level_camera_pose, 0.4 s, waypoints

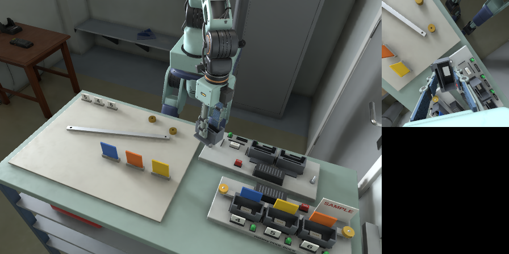R 86 600 620, 0 100 0, 70 0 71, 43. Base. Camera 1616, 3 70 72, 100 -5 0
R521650405500600500570500571043 B500500500

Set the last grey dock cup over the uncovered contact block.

R544656410500600500542500591034
